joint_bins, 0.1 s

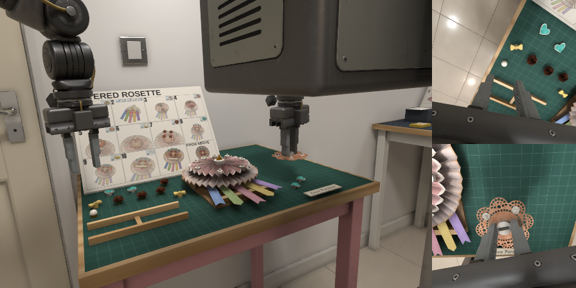R joints 94 25 -116 124 -68 -10 -6, 402 -179 85, 0 0 -100, 23 -97 0, 23. L joints 102 46 -119 118 -69 -2 -4, 450 323 123, 0 0 -100, 28 -96 0, 34. Torso joints 764. Base. Camera -167 301 279, 89 -41 -22, -43 -90 -5

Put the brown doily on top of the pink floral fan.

130 115 132 114 127 136 134 30 128 128 128 128 128 128 128 79 127 128 128 128
